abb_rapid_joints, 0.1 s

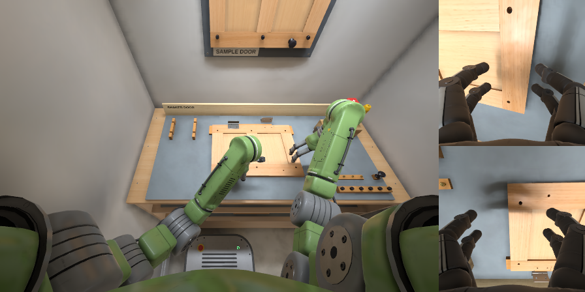R joints 25 -14 75 56 107 162 -8, 454 -369 106, 0 -1 -100, -1 100 -1, 105, tips 19 -61 147, 18 60 147, -18 61 147, -18 -61 147. L joints -45 -3 37 90 110 147 160, 423 -72 67, 26 -2 -96, -97 0 -26, 69, tips 19 42 147, 18 -43 146, -18 -43 147, -18 42 146. Torso joints 721. Base. Head 0 56. Camera 103 9 706, 56 -1 -83, 0 -100 1
T_ROB_R: MoveAbsJ [25.4,-13.6,75.2,56.1,107.4,162.2,-8.4], vmax, fine, tool0;
T_ROB_R: g_MoveTo 105.5;
T_ROB_R: Set_thumb [18.5,-61.0,146.9];
T_ROB_R: Set_index [18.4,60.5,146.6];
T_ROB_R: Set_middle [-18.4,60.7,146.7];
T_ROB_R: Set_ring [-18.4,-60.6,146.8];
T_ROB_L: MoveAbsJ [-44.6,-3.1,36.8,90.1,109.9,146.6,160.2], vmax, fine, tool0;
T_ROB_L: g_MoveTo 69.0;
T_ROB_L: Set_thumb [18.5,42.4,146.5];
T_ROB_L: Set_index [18.4,-42.6,146.5];
T_ROB_L: Set_middle [-18.4,-42.8,146.5];
T_ROB_L: Set_ring [-18.4,41.8,146.1];
Set_torso [721.2];
Set_base [0.0,0.0,0.0];
Set_head [-0.1,56.0];

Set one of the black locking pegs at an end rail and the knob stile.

T_ROB_R: MoveAbsJ [26.9,-12.1,73.5,55.8,108.6,161.5,-8.9], vmax, fine, tool0;
T_ROB_R: g_MoveTo 106.0;
T_ROB_R: Set_thumb [18.5,-61.1,146.9];
T_ROB_R: Set_index [18.4,60.8,146.5];
T_ROB_R: Set_middle [-18.4,60.8,146.7];
T_ROB_R: Set_ring [-18.4,-60.9,146.7];
T_ROB_L: MoveAbsJ [-45.8,-1.6,36.3,88.5,109.3,146.5,161.0], vmax, fine, tool0;
T_ROB_L: Set_thumb [18.5,42.3,146.4];
T_ROB_L: Set_index [18.4,-42.4,146.5];
T_ROB_L: Set_middle [-18.4,-43.0,146.5];
T_ROB_L: Set_ring [-18.4,42.1,146.1];
Set_base [0.0,13.7,0.1];
